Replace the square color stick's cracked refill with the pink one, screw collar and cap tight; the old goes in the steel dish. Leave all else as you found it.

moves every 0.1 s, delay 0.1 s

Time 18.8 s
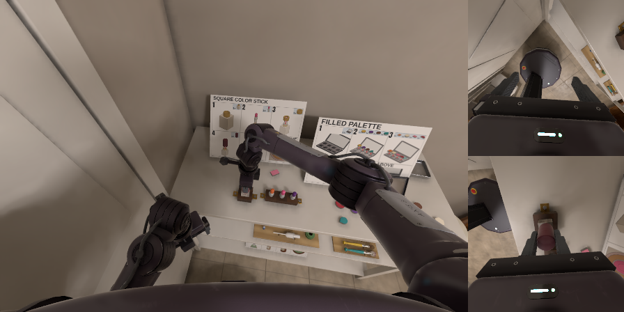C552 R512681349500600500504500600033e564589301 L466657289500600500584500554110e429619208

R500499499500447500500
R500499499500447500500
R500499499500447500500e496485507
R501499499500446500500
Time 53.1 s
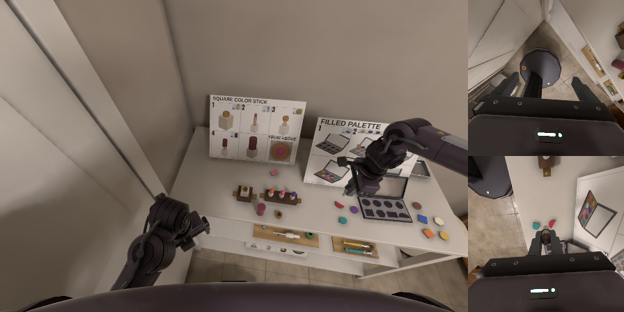C552 R603661334500600500519500598016e623561269 L466658290500600500584500554110e428619209

hold
hold
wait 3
R498498499
hold
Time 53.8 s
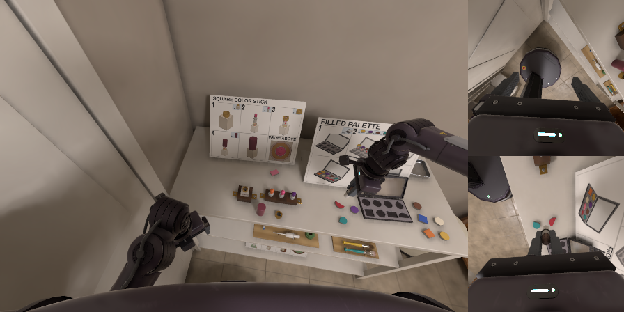C552 R603661333500600500523500597016e623561269 L466658290500600500584500554110e428619209

hold
hold
B500499500
B500494501
B499488502
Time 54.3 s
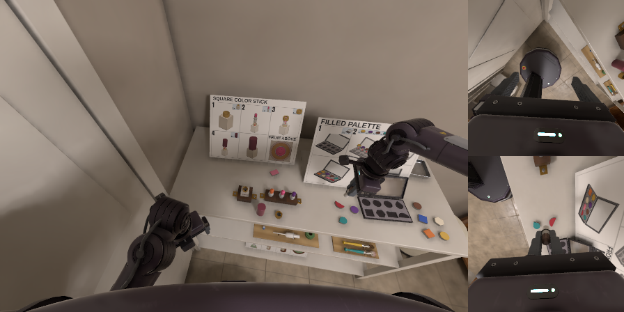C552 R603660334500600500523500597016e623561269 L466658290500600500584500554110e429619209

B499482503
B499476504
B498470506
B498465507
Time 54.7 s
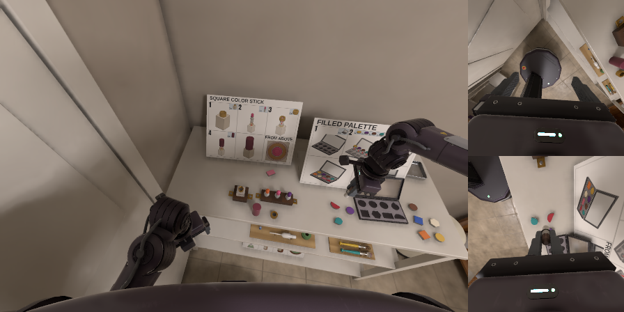C552 R604660333500600500523500597016e626561269 L467658290501600500584500554110e431619208

B498460507
B497456507
B497452509
B498449509
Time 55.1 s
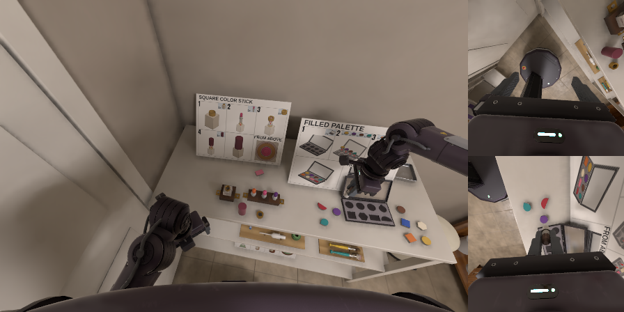C552 R603660333500600500523500597016e624561269 L466658290500600500584500554110e429619209

B497446510
B497444510
B497442510
B497441510
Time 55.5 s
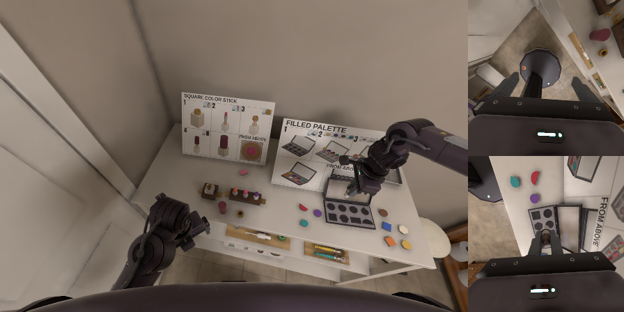C552 R603660334500600500523500597016e623561269 L466658290500600500584500554110e429619209

B497441511
R498499499 B497441511
R498499499 B497442511
B497444510
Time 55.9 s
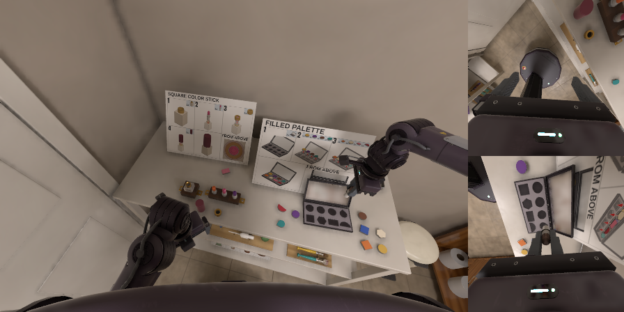C552 R603661334500600500523500597016e623561269 L466658290500600500584500554110e428619209

B497446509
B497449509
B498453509
B498457508
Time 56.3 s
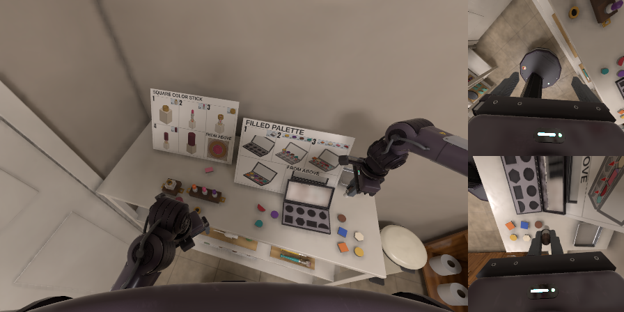C552 R603661334500600500523500597016e622561269 L466658290500600500584500554110e428619209

B498461507
B498466506
B498472505
B498477504
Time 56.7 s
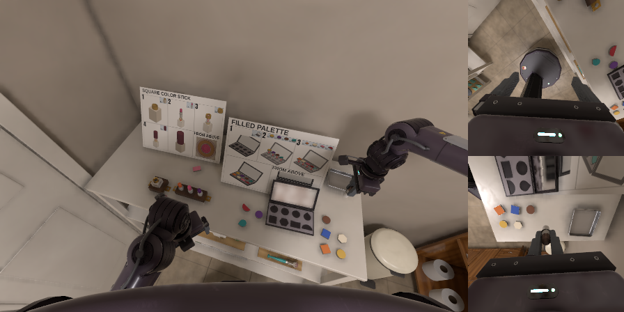C552 R602661334500600500523500597016e623561269 L465658290500600500584500554110e429619208

B499483503
B500489502
hold
hold
